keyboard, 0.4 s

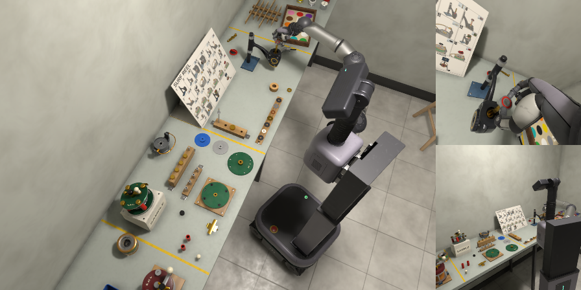R 307 1304 1350, -18 98 -12, -56 0 83, 12, tips 15 22 90, 15 56 92, 5 37 53, -8 36 48. Base. Camera 1515, 0 87 50, 100 0 0

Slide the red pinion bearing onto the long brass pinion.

> f8 x12
